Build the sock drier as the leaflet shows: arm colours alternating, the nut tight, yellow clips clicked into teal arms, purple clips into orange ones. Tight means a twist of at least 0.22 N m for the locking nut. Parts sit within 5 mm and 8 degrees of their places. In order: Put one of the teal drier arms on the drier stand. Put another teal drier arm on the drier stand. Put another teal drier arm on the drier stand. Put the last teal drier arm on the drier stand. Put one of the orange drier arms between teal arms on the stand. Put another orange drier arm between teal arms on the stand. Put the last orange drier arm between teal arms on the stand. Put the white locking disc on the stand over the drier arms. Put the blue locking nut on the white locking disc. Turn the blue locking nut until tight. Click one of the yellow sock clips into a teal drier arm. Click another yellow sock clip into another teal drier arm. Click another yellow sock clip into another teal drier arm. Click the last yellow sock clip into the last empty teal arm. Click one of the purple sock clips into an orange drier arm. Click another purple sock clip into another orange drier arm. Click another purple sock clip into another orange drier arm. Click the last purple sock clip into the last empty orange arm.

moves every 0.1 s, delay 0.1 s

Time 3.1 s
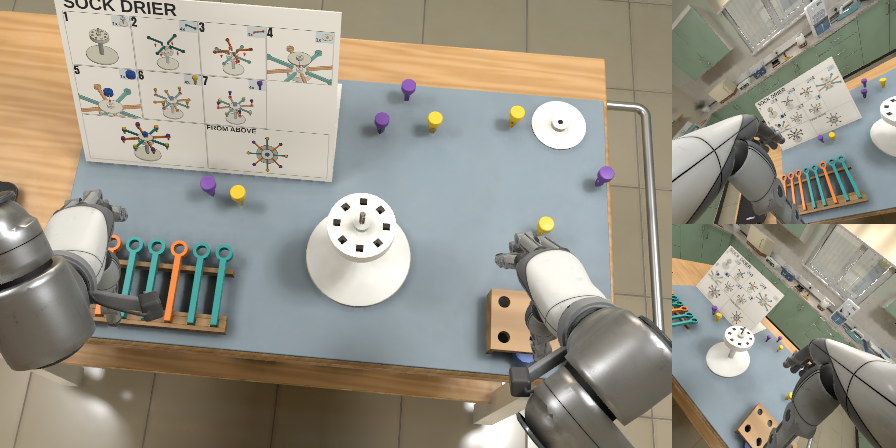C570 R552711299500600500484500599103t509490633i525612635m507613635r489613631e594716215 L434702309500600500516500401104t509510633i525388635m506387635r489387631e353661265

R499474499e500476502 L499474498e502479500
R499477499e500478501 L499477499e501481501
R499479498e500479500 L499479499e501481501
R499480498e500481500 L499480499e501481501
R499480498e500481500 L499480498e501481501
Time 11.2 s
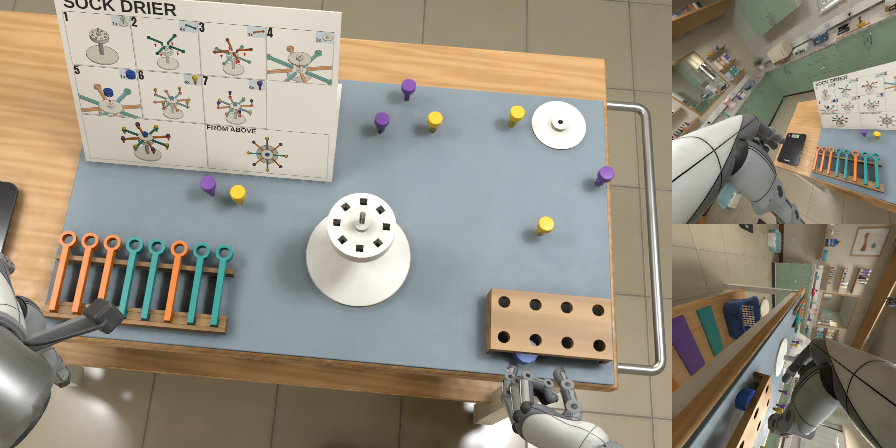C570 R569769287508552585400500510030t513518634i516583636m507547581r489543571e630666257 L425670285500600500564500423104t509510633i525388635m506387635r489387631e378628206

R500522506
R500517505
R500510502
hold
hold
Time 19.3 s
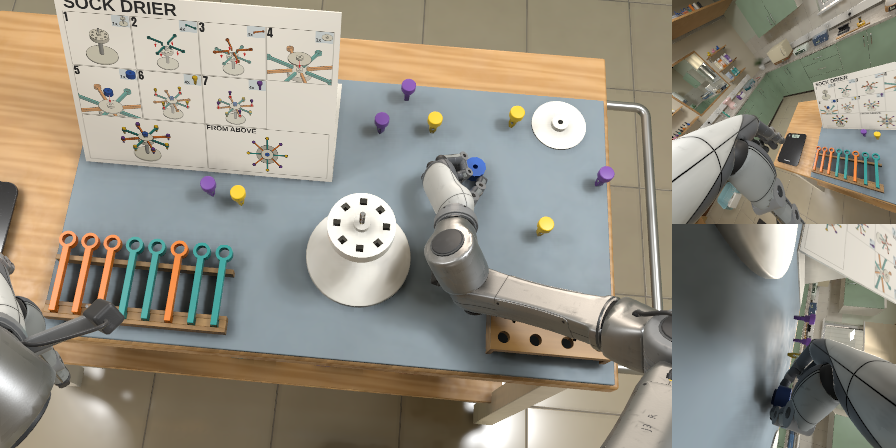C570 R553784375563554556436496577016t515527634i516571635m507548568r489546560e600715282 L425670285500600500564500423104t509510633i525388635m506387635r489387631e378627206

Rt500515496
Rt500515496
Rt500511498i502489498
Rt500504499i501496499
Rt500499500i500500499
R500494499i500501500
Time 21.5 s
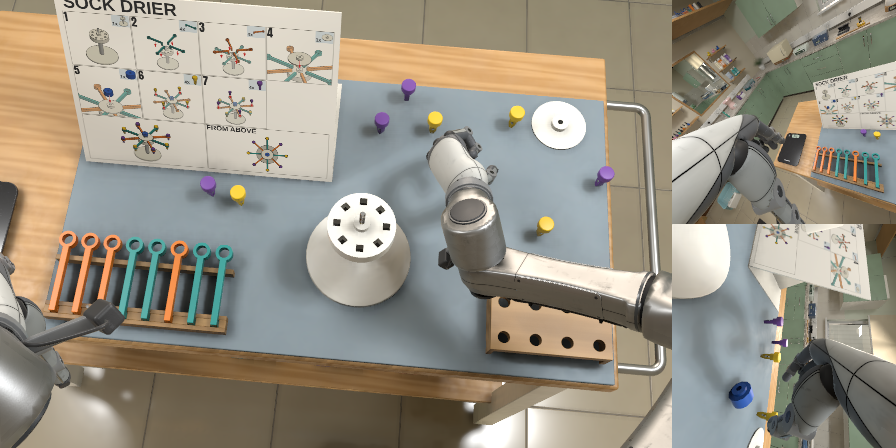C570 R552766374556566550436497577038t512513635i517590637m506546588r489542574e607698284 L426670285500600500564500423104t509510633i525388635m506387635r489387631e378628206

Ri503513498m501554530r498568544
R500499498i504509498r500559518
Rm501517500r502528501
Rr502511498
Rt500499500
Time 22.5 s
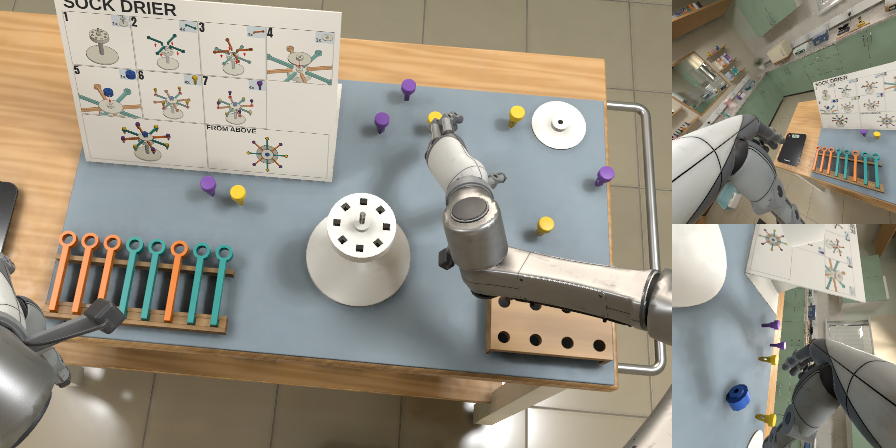C570 R550763372554568550434497575090t510498634i525605636m507605635r489605631e609694284 L426670285500600500564500423104t509510633i525388635m506387635r489387631e378628206

R474455476491491509500t502510500i500490500m500490500r500489500e506447504
R471452474490490509500t502511500i500489500m500489500r500489500e503438505
R469450473488489509500t502510500i500489500m500489500r500489500
R468452472487489509500t502510500i500489500m500489500r500489500
R464455472487489509500t502510500i500489500m500489500r500489500
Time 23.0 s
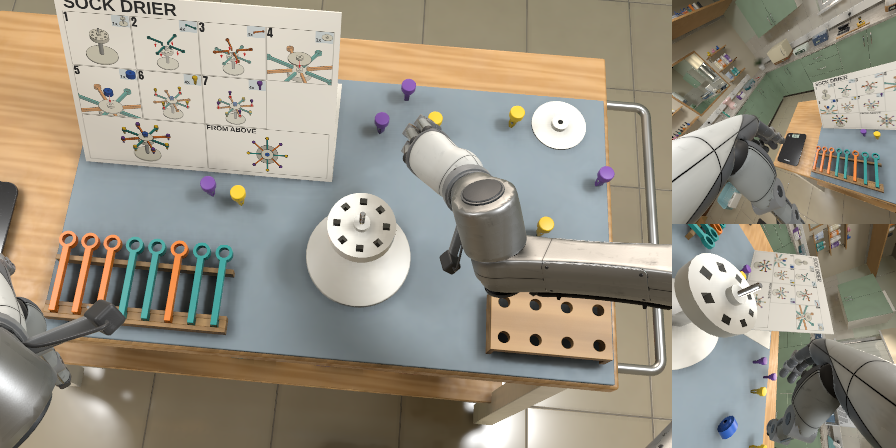C570 R535741360534583545423498563058t513514634i525588636m507588635r489587631e611665286 L426670285500600500564500423104t509510633i525388635m506387635r489387631e378628206

R459461472487489508500t501509500i500489500m500489500r500489500
R454470472488488507500t501509500i500489500m500489500r500489500
R451479472489488507500t501509500i500494500m500493500r500495500
R447489472490489506500t501509500i500494500m500495500r500495500
R445496473491489504500t499500500i500497500m500499500r500497500
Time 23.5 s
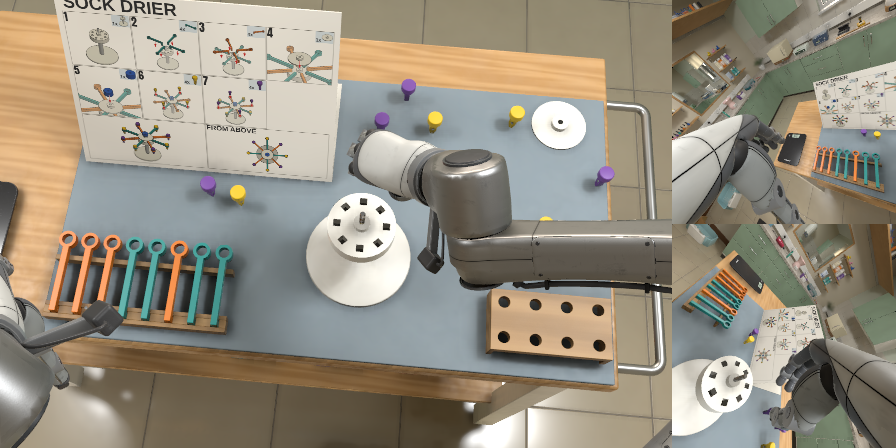C570 R512724345514594530411499546027t515528634i525572636m507571635r489571631e607652288 L425670285500600500564500423104t509510633i525388635m506387635r489387631e378628206

R443500473491489503500t500504499i500494499m500497499
R443501474491490503500t500501500i500498500m500498500
R443501474491490503500t500501500i500499500m500499500
R443501474492489503500t500504499i500497499m500499500
R445505475492490502500t500500501i500500499
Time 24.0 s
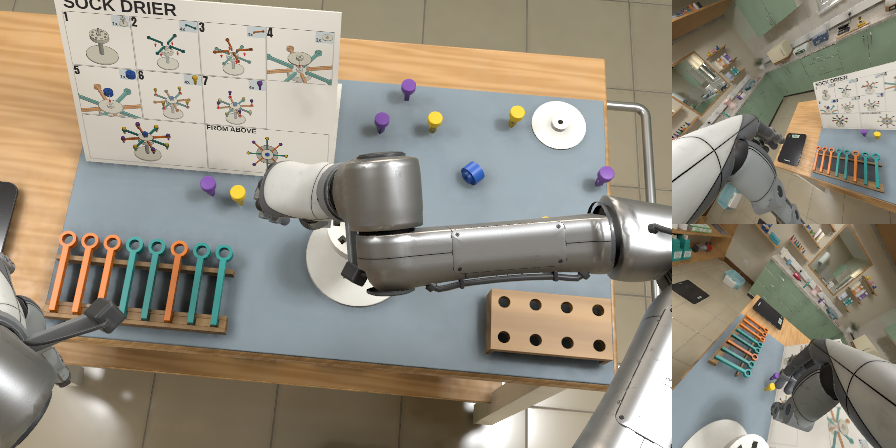C570 R481725331504599515404500528019t516532634i525567636m507568635r489568631e591678303 L425670285500600500564500423104t509510633i525388635m506387635r489387631e378627206

R448511476492491502500t500501500i500499500
R454521479493492502500t500504499i500498500m500499500
R462531482494493501500t500501500i500501501
R475540487496495501500
R486546492498497501500
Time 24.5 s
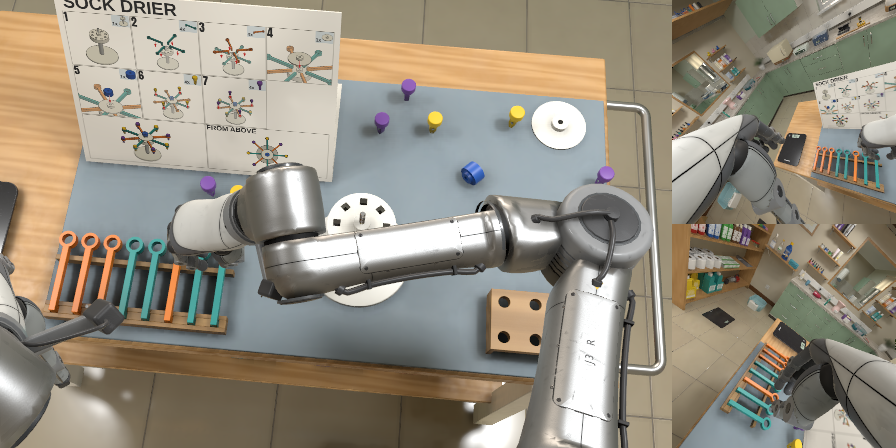C570 R455734319501600502401501512014t516536633i525565635m506567635r489568631e567695311 L425670285500600500564500423104t509510633i525388635m506387635r489387631e378627206

R495549496m500501500
R500549499
R502548500
R502546500
R502536499
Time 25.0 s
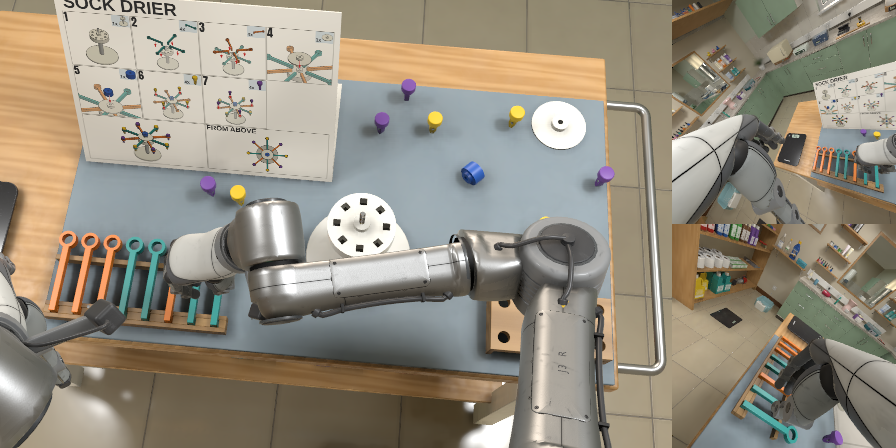C570 R451759317501600499400501509017t516534634i525567636m506568635r489568631e563710307 L426670285500600500564500423104t509510633i525388635m506387635r489387631e378627206

R501524499
R501512498
hold
hold
hold
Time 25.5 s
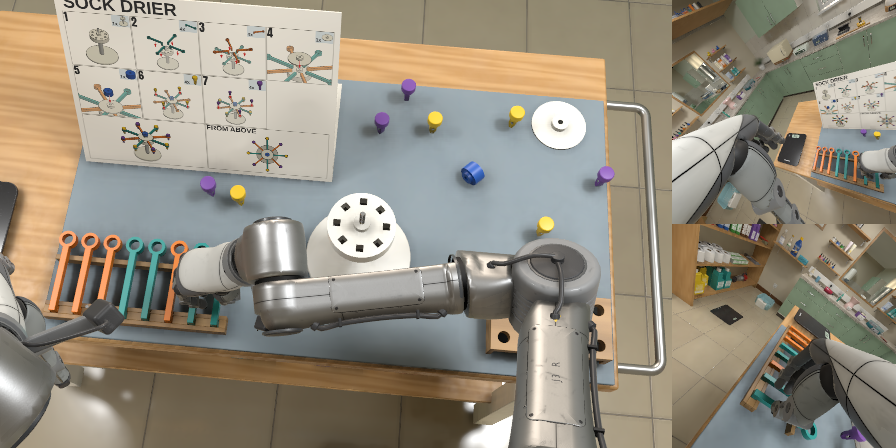C570 R451771317500600500400500509017t516534634i525567636m506568635r489568631e563716304 L426670285500600500564500423104t509510633i525388635m506387635r489387631e378627206

hold
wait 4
L500498496
hold
hold
hold
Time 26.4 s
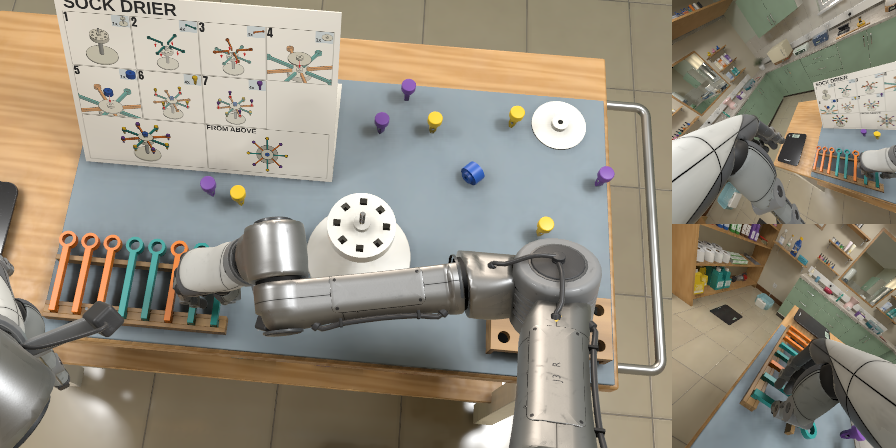C570 R451771317500600500400500509017t516534634i525567636m506568635r489568631e563716304 L426670285500600500564500423104t509510633i525388635m506387635r489387631e378627206

R500505500
R500510501
R500513500
R500513500
R500511499
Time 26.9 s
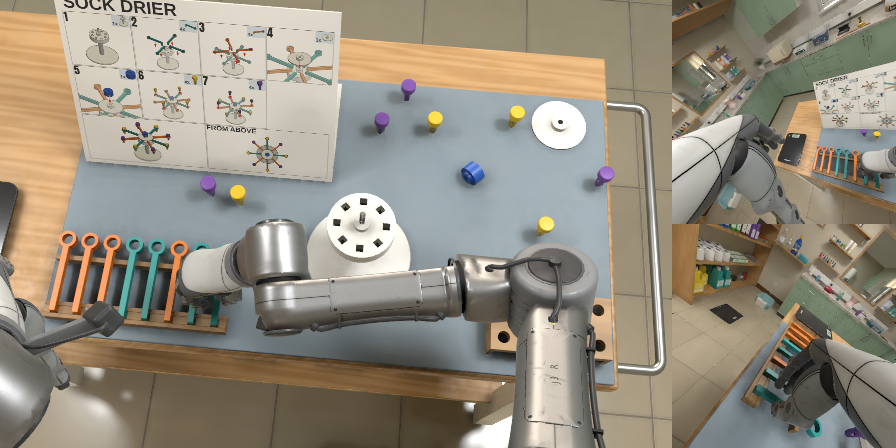C570 R451776318500600500400500509017t516534634i525567636m506568635r489568631e563718303 L426670285500600500564500423104t509510633i525388635m506387635r489387631e378627206

R500508498
R500504499
R500501499
Rm500500501
R500500499500500500500
Rt500501500i500497500r500498500
R500503499t501505500i500494500m500496500r500495500
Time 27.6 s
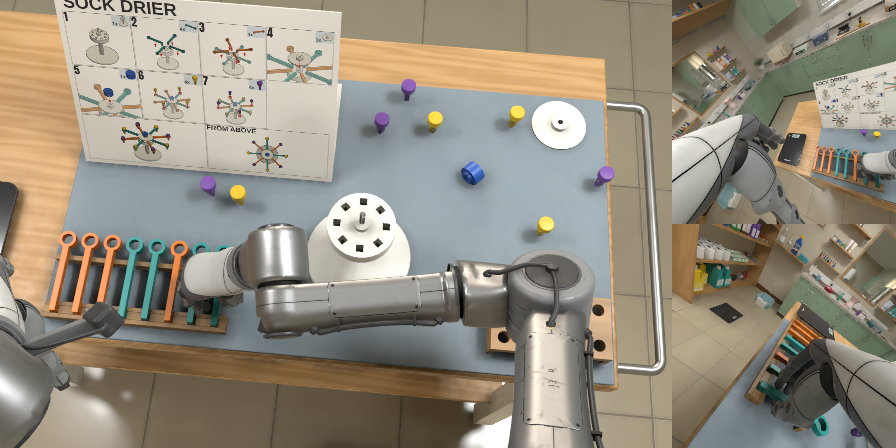C570 R451779318500600500400500509016t516534634i525567636m506567635r489568631e563720302 L426670285500600500564500423104t509510633i525388635m506387635r489387631e378627206

R499505499m500495500r500495500
Rt501504500i500494499r500495500
Rt500499500i500494499m500496500r500495500
Rt500499500i500499500m500495500r500494500
R502503498r500499500
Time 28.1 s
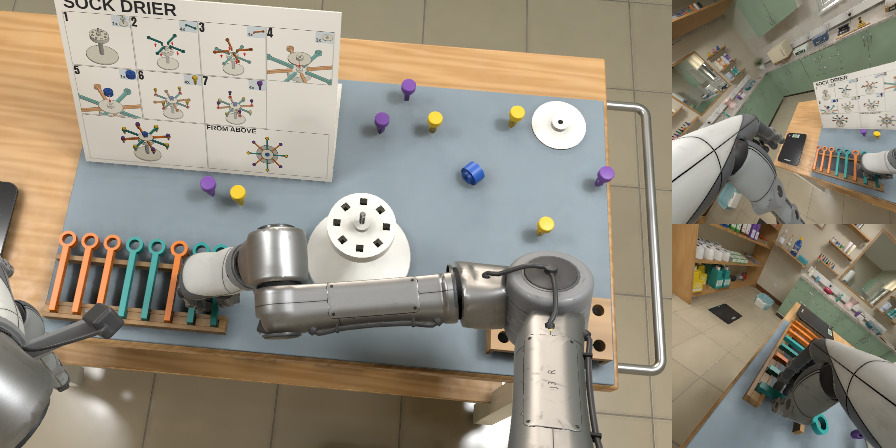C570 R450779318499600501400499509008t516537635i525560636m507562635r489562632e562720301 L426669284500600500564500423104t509510633i525388635m506387635r489387631e378627206

R501495498t501505499i499498500m500502501r500499499
R500484498t501512497i499493498m500501499r500498499
R500477498t502518494i498490496m500498498
R502473500t502518494i498489496m500496498r500498499
R511469506500499500500t502518494i498489496r500497499
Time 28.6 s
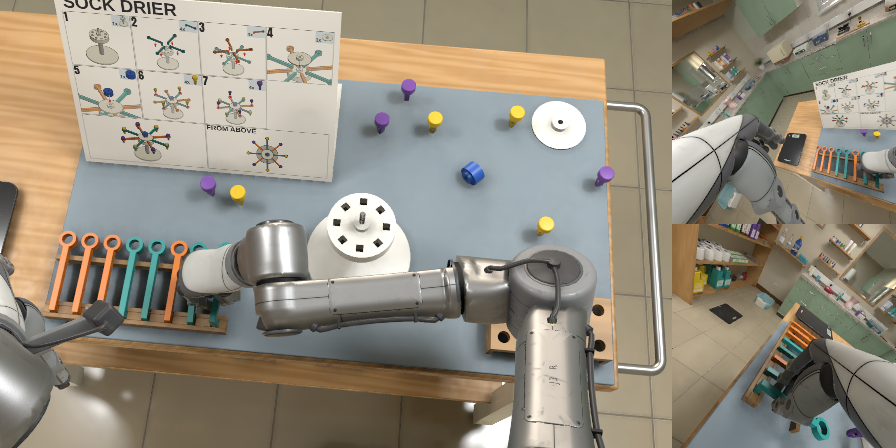C570 R451775318500600500400500509006t516538634i525560636m507560635r489559631e563718303 L426670285500600500564500423104t509510633i525388635m506387635r489387631e378627206

R522466513t501517494
R532465520500499500500t501517494
R540465525500498500500t501517494
R544466528t501517494
R545468529499498500500t501517494
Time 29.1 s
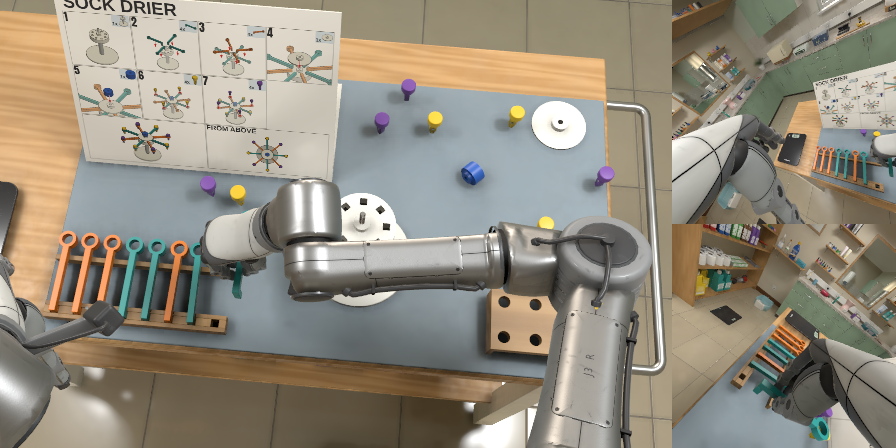C570 R464758327499600501400499507005t517538634i525560636m507560635r489559631e575702306 L426670285500600500564500423104t509510633i525388635m506387635r489387631e378627206

R545470529t501517494
R546471529500498499500t501517494
R546472529500498499500t501517494
R547473530t501517494
R545477529500499500500t501517494
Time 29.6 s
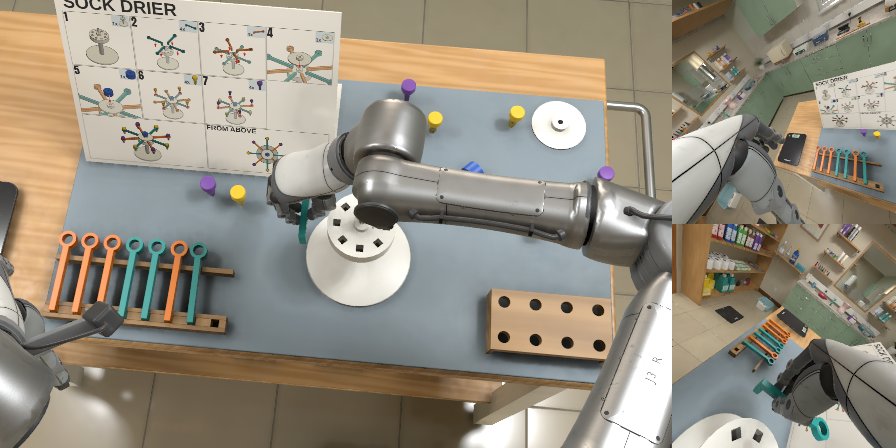C570 R488742343500600500400500504005t517538634i525560636m507560635r489559631e590680303 L426670285500600500564500423104t509510633i525388635m506387635r489387631e378627206

R542483526500498500500t501517494
R532494520t501517494
R521505513t501517494e500500500
R510513506t501517494
R503514501500500499500t501517494
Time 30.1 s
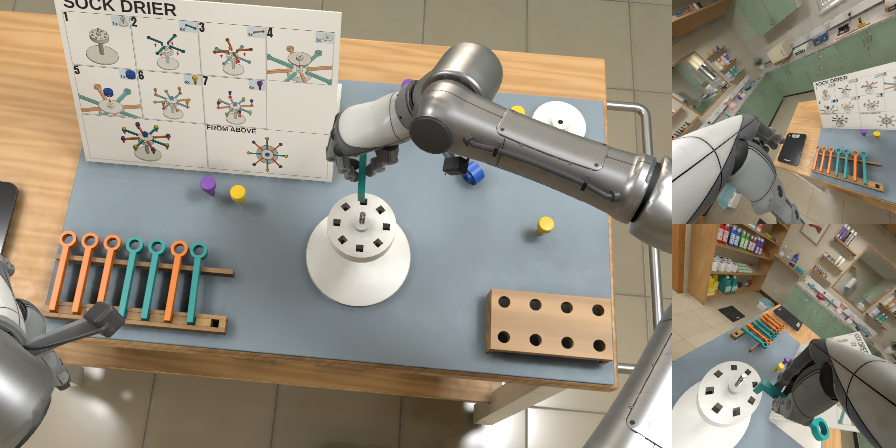C570 R507737355499600500400499501005t517538634i525560636m507560635r489559631e596672300 L426669285500600500564500423104t509510633i525388635m506387635r489387631e378627206

R500509498t501517494
Rt501517494
Rt501517494
Rt501517494
Rt501517494r500497499
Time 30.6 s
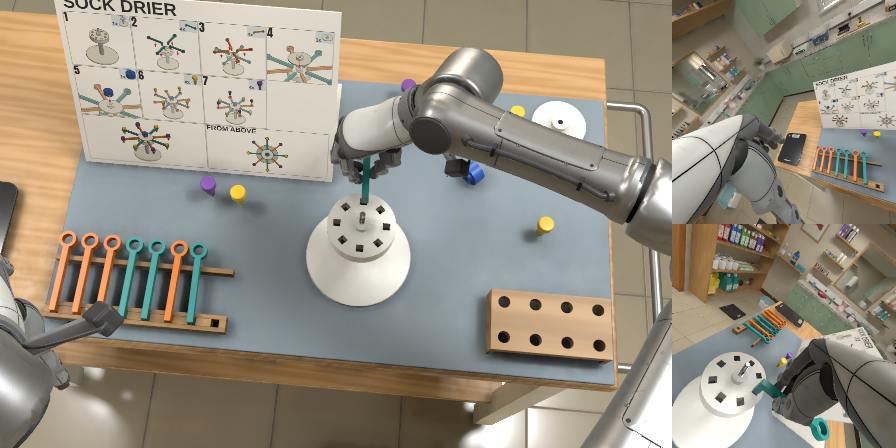C570 R508741356500600500400500501005t517538634i525560636m507560635r489559631e596673300 L426670285500600500564500423104t509510633i525388635m506387635r489387631e378627206

Rt501517494
Rt501517494
Rt501517494r500496498
Rt501517495
Rt501517495
Rt501517494i498488495r500498499
Rt501517494
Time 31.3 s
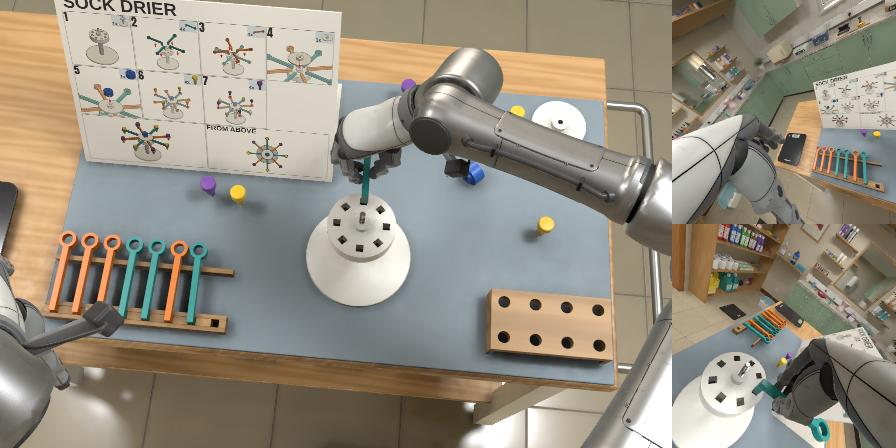C570 R508741356500600500400500501005t516538635i525560636m507560635r488558631e596673300 L426670285500600500564500423104t509510633i525388635m506387635r489387631e378627206

Rt501517494
R500499499502501500500t501517494i498489496
R500500499504503501500t501517494
R500501498504503502500t501518494
R500501498t501517494
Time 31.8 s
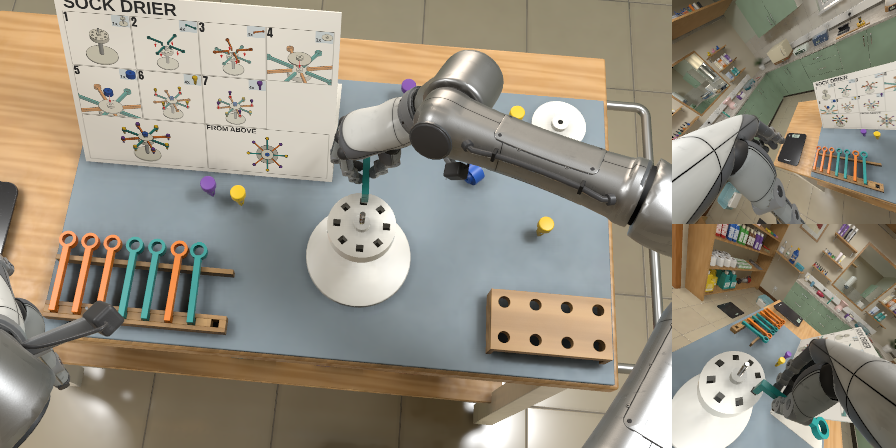C570 R508742356499600502400499503005t516538634i526559636m507560635r488559631e597673299 L426670285500600500564500423104t509510633i525388635m506387635r489387631e378627206

R500501498501501500500t501517494
R500502498t501517494
R500503498t501517494
R500503499t501517494
R500503498t501517494
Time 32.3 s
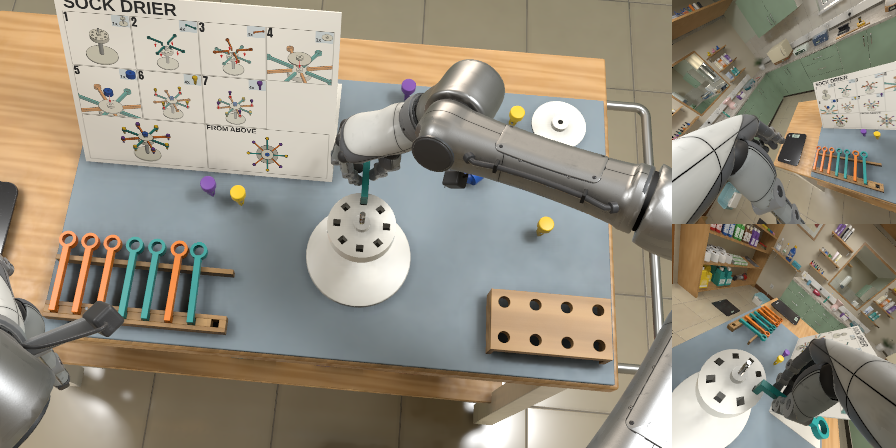C570 R507743356499600504400498505005t516538634i526559636m507560635r488559631e598673299 L426670285500600500564500423104t509510633i525388635m506387635r489387631e378627206

R500503498t501517494
R500502498t501517494
Rt501517494i497489495
Rt501517494
Rt501517494
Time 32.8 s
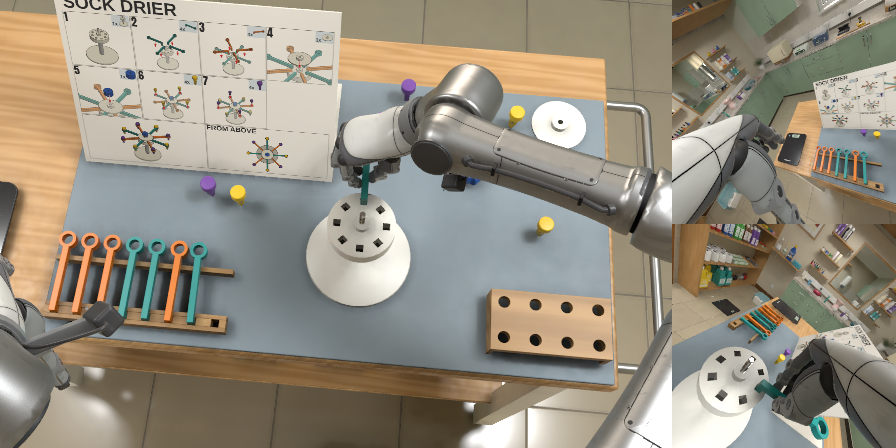C570 R507745356499600504400498505005t516538634i526559636m507560635r488559631e598674299 L426670285500600500564500423104t509510633i525388635m506387635r489387631e378627206

Rt501517494
Rt500517494
R500499499t500517494
R499502498501501500500t500517494
R499504498t500517494
R500505498501501500500t500517494
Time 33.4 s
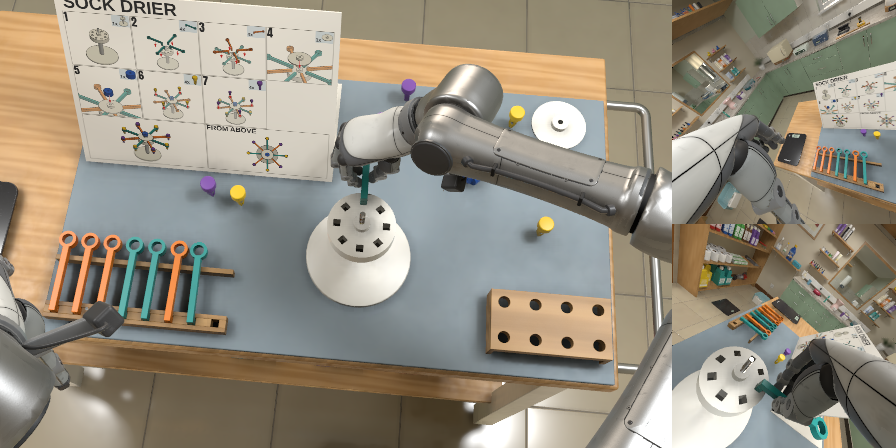C570 R507745356499600505400498506005t516538634i525559635m507560635r488559631e598674299 L426670285500600500564500423104t509510633i525388635m506387635r489387631e378627206

R500505499t500517494
Rt500517494
Rt500517494
R500500498t500517494r501496498
Rt500517494
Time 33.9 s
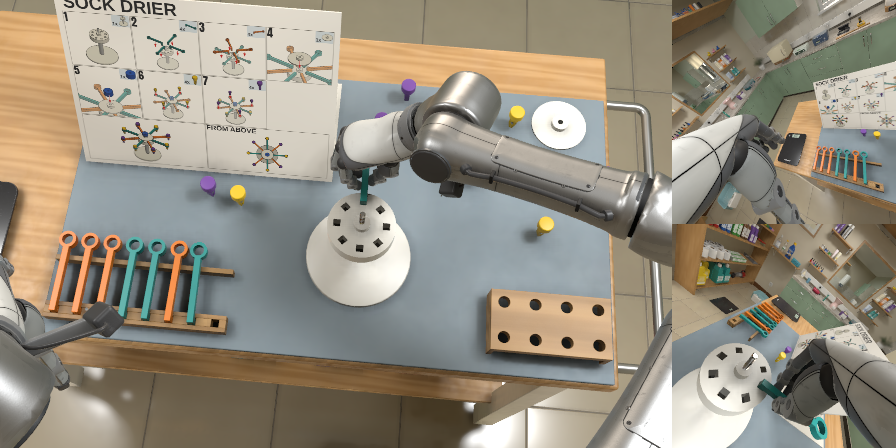C570 R507748356499600505400498507005t516538634i525559635m507560635r488559631e598675298 L426669285500600500564500423104t509510633i525388635m506387635r489387631e378627206

Rt500513496i498492497m500498499r500497499
Rt500505499i499497499m500499500r499499500
Rt500499500i500501500m500501500r499501500
hold
Rt500499500i500501500m500501500r500501500
Ri500501500m500502500r500502500
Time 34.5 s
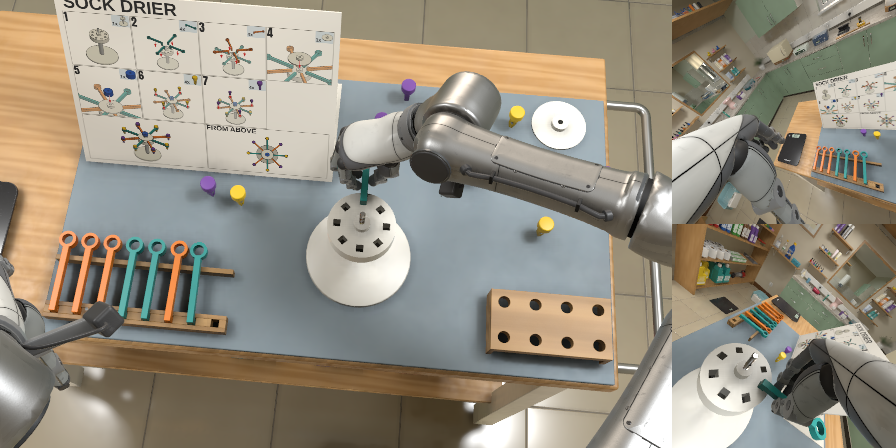C570 R507748356499600506400498507008t516536635i525560636m507561635r488560631e598675298 L426670285500600500564500423104t509510633i525388635m506387635r489387631e378627206

Rt500497500i500503500m500503500r500504500
Rt499496499i500507499m500505500r500507500
Ri500506500m500505501
Rt500499500
R499497499t500501500
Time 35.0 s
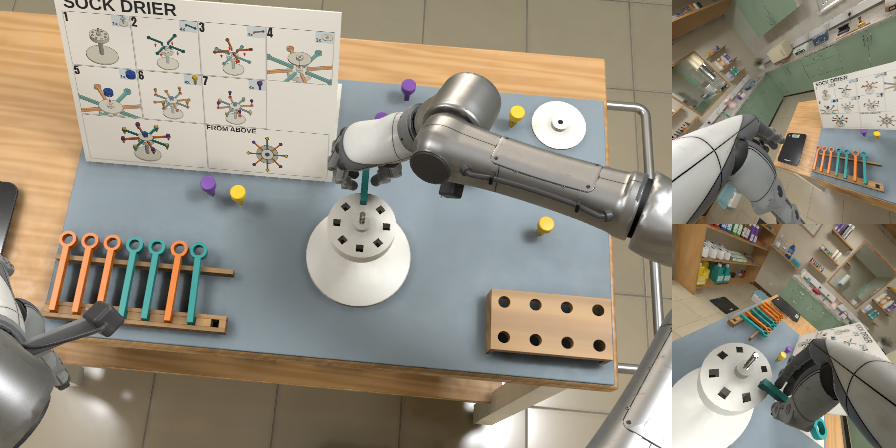C570 R507748356499600506400498507018t516532634i525567635m507566635r488567631e598675298 L426670285500600500564500423104t509510633i525388635m506387635r489387631e378627206

R500491499
R499484498
R492482494
R483485489
R470495481
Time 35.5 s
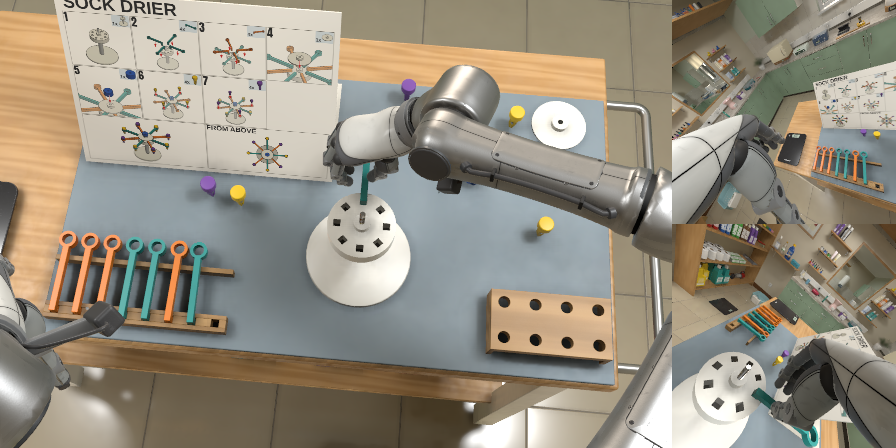C570 R505742355498600506400498507018t516533634i525568636m507567636r488567631e598673298 L426669285500600500564500423104t509510633i525388635m506387635r489387631e378627206

R458504475499501500500
R452511471498501500500
R449514470
R449517470499500500500
R450519470
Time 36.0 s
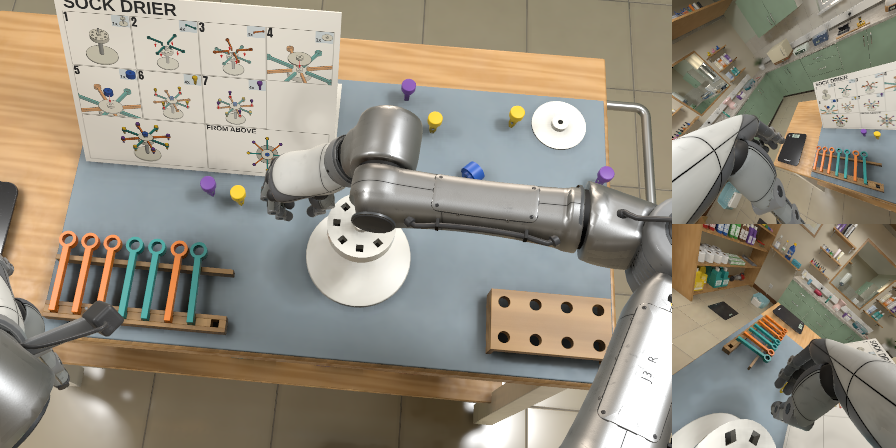C570 R482747342499600503400499508018t516533634i525568636m507567636r488567631e589683304 L425670285500600500564500423104t509510633i525388635m506387635r489387631e378627206

R450520469499500500500
R450520469
R451522471499501501500
R453524472
R458527474
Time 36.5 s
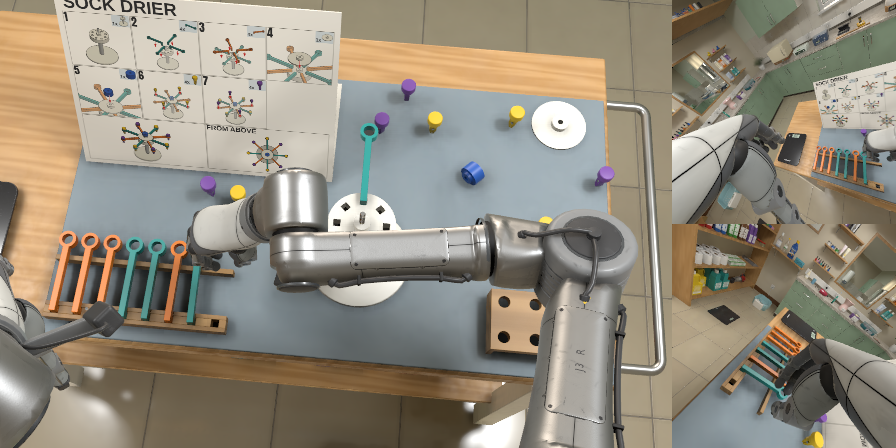C570 R455759326500600500400500509018t516533634i525568636m507567636r488567631e569703308 L425670285500600500564500423104t509510633i525388635m506387635r489387631e378627206

R465528478500500500500
R478524486
R491519493
R499511497
hold
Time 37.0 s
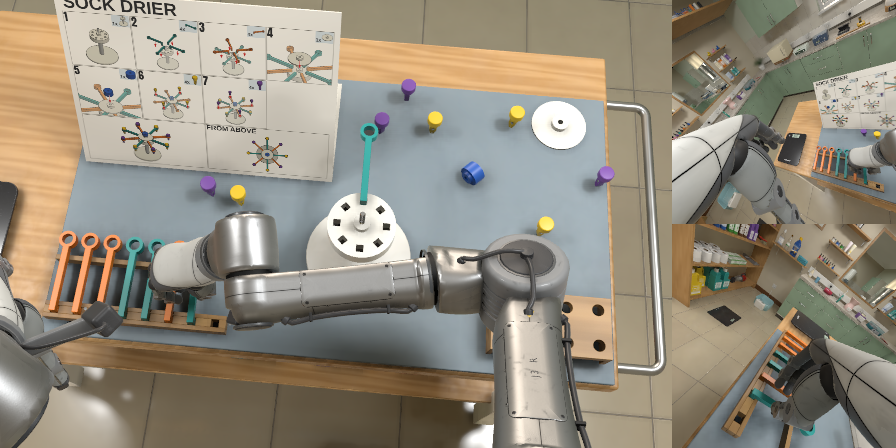C570 R442771319500600500400500509018t516533634i525568636m507567636r488567631e554717305 L425670285500600500564500423104t509510633i525388635m506387635r489387631e378627206

hold
hold
hold
R499508499500499500500
R499515499500498500500
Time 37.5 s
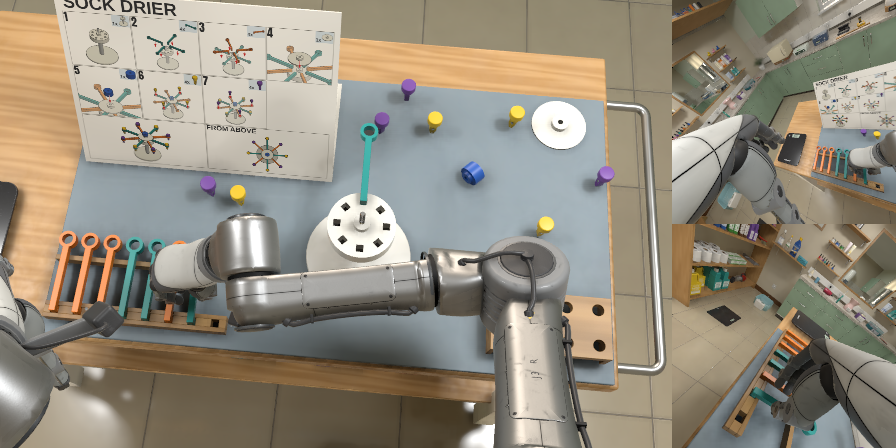C570 R442772319499600500400499509018t516533634i525568636m507567636r488567631e555718305 L425670285500600500564500423104t509510633i525388635m506387635r489387631e378627206

R499517499
R500514499
R500508499
hold
R501501498500500499500
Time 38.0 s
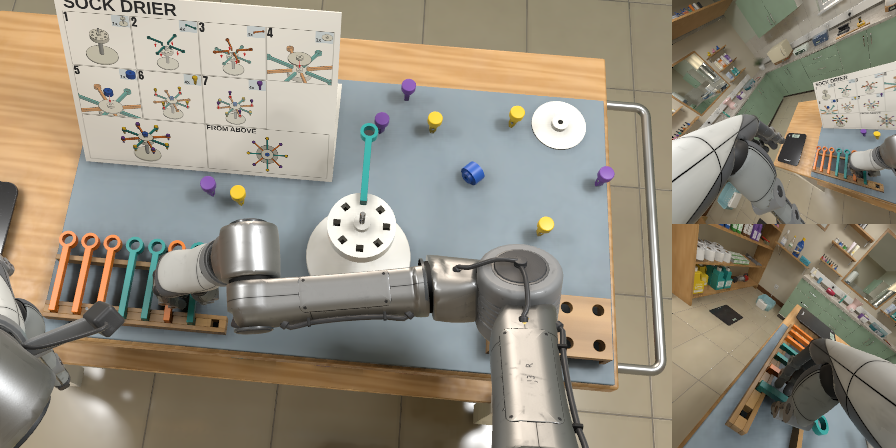C570 R442779319499600500400499507017t516533634i525568636m507566635r488567631e553721303 L426669285500600500564500423104t509510633i525388635m506387635r489387631e378627206

Rm499502500
R500501499
Rt500501500i500498500m500499500r500498500
R500503499t501504501i500494500m500497501r500495500
R499505499
R500506498t501504500i500494499m500496500r500495500
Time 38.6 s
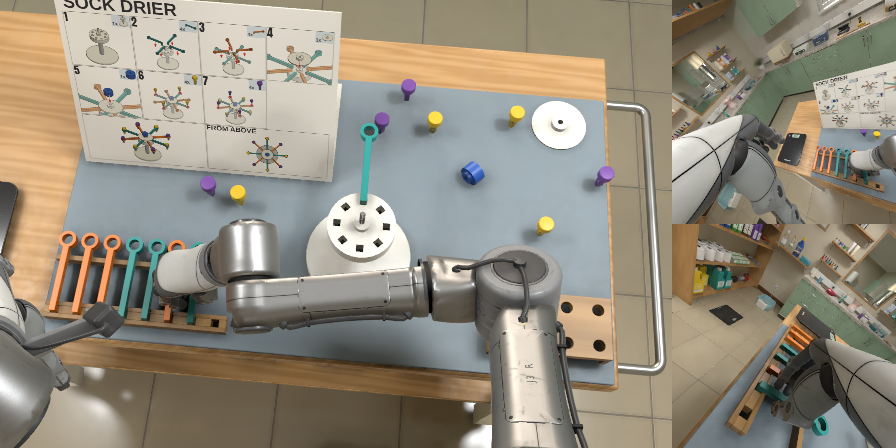C570 R441779319499600500400499507013t516535635i525564636m506564635r488564631e553721303 L426669285500600500564500423104t509510633i525388635m506387635r489387631e378627206

Rt501506500i500494500m500496501r500495500
Rt500502500i500495500r500495500
R502504498i499500500m500496501r501500500
R502497498t501507498i499497499m500499499r501498499
R502488498t502514496i498494498m500499499r500498499
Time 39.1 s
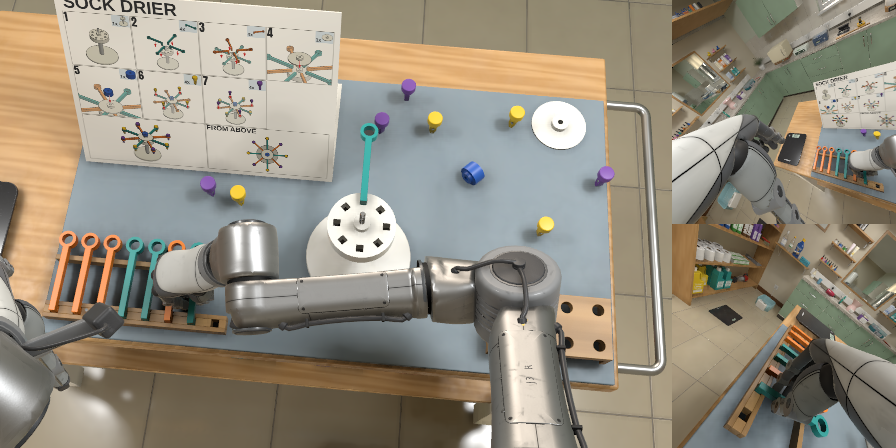C570 R441779319499600500400499507007t516536635i525560636m506560636r489560632e553721303 L426670285500600500564500423104t509510633i525388635m506387635r489387631e378627206

R501477499t502520493i498489496m500497497
R503471500500497500500t502520493i498488495m500496497r500498499e502479512
R511466504500488500500t502520493i498487495m500495497r500497499e507466517
R521464508500479499500t502519493
R533462514500469499500t502519493
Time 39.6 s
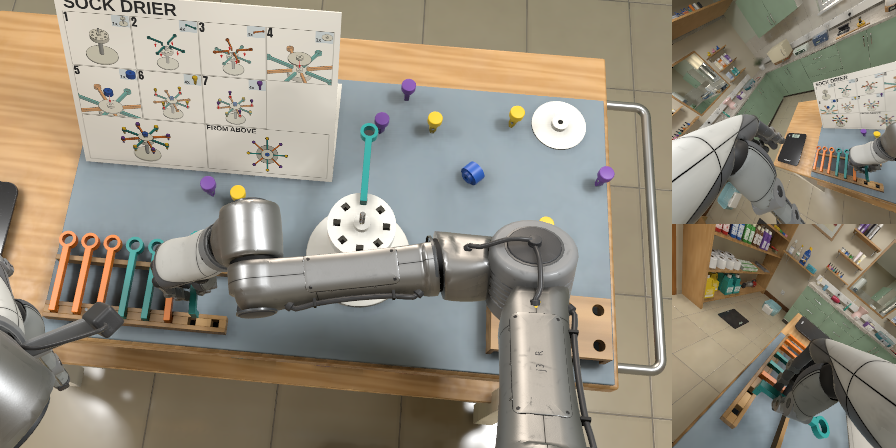C570 R445766321500600501400500495005t517539635i525560636m507560635r489560631e556712308 L426669285500600500564500423104t509510633i525388635m506387635r489387631e378627206

R542460518499460499500t502519493
R546458520498455500500t502519493m499495498e505463510
R547459519498452500500t502519493
R548461519499451500500t502519493
R548464520499451499500t501519493
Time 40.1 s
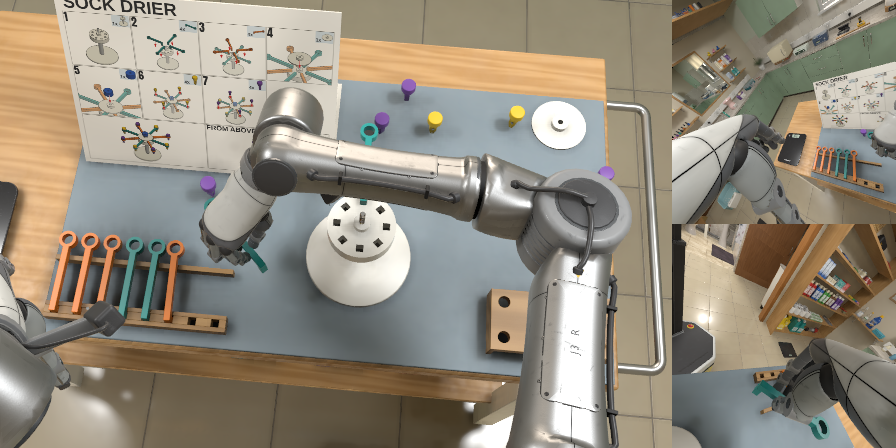C570 R468746331499600501431500427005t517539635i525559636m506560635r488559631e562690314 L426669285500600500564500423104t509510633i525388635m506387635r489387631e378627206

R544471518499455498500t501519493
R538480515499462498500t501520493m500496498
R528492511499472498500t501520493e487492504
R519503507499481498500t501519493e489494503
R510511503500490498500t501519493e490496503
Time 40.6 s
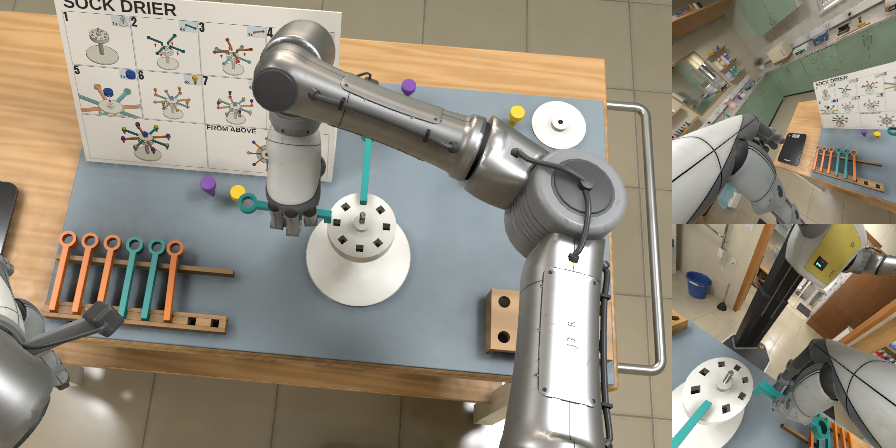C570 R487737339499600500492500400005t517538635i525559636m506560635r488559631e558682317 L426670285500600500564500423104t509510633i525388635m506387635r489387631e378627206

R504515500t501519493e492500502
R500509499t501519493e495503500
R500502498t501519493
R500499498t501519493
R500499498t501519493
Rt501519493
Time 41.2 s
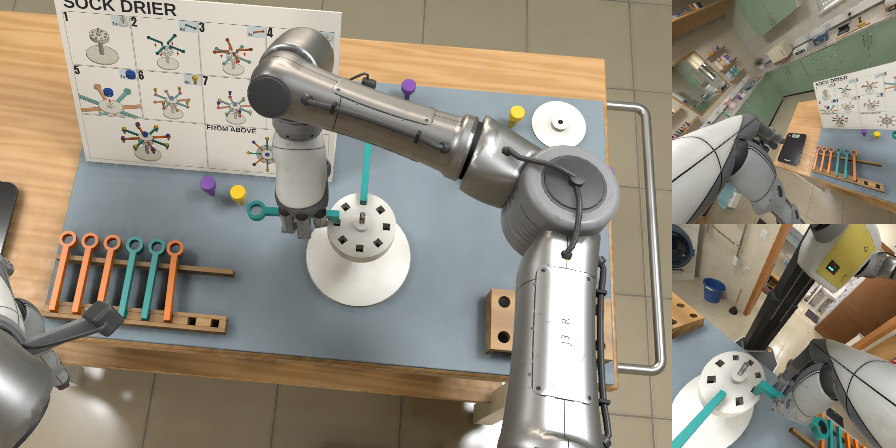C570 R489741340500600500498500400005t517538635i525559636m506560635r488559631e556682317 L426670285500600500564500423104t509510633i525388635m506387635r489387631e378627206

Rt500519493
Rt500519493
Rt500519493
Rt500519493
Rt500519493
Rt500519493
Rt500519494
R501498498500502501500t500519494
R501498497499505502500t500519493
R501499497t500519493
R501500498500501501500t500519493
R500501498t500519493
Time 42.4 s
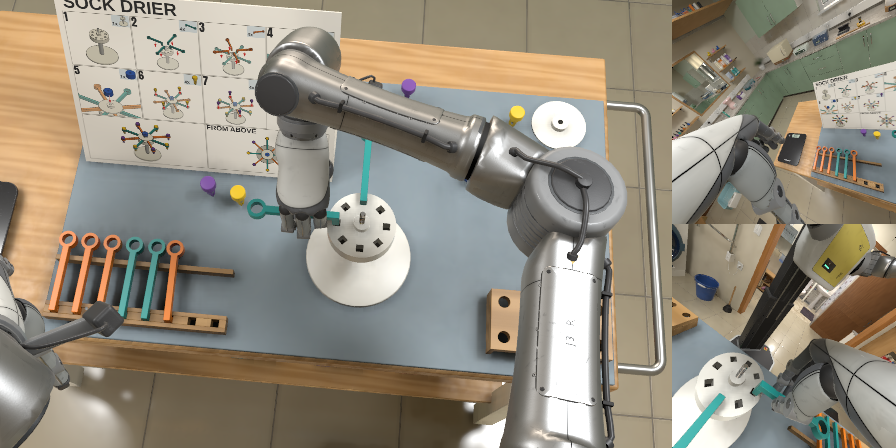C570 R489741340498600499493499400005t516538635i525559636m506560635r488559631e558682317 L426670285500600500564500423104t509510633i525388635m506387635r489387631e378627206

R500501498t500519493
R500502498t499519493
R500502498t499519493
R500503498t499519494
R500503498t499519494r501497499
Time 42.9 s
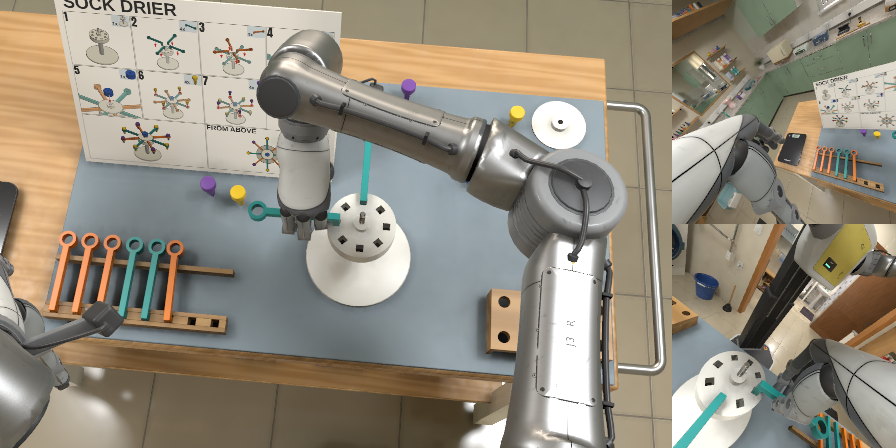C570 R489743340498600499493499400005t516538635i525559636m506560635r488559631e558682317 L425670285500600500564500423104t509510633i525388635m506387635r489387631e378627206

R500502499t499519494
Rt499519493
Rt499519493
R500498498t499519493
Rt499519493
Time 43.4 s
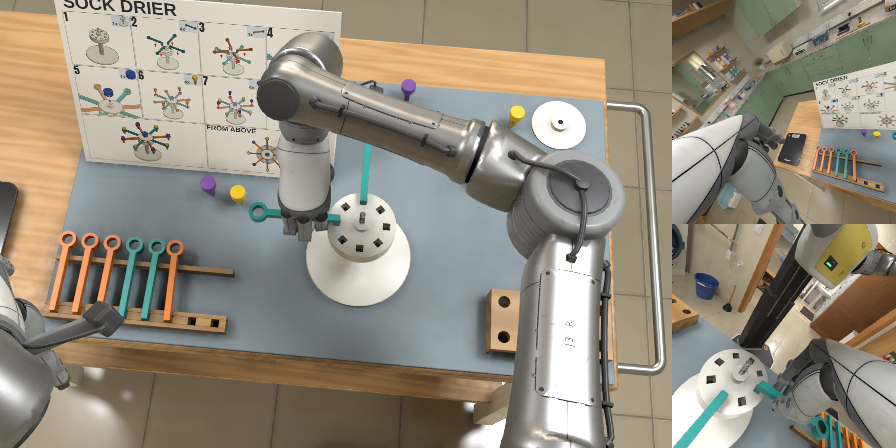C570 R489744340498600499493499400005t516538635i525559636m506560635r489559631e558683317 L426670285500600500564500423104t509510633i525388635m506387635r489387631e378627206

Rt499519494m500496499
R500498498t499519494
Rt499519493
Rt499519493
Rt499519493
Rt499519494
Rt499519494
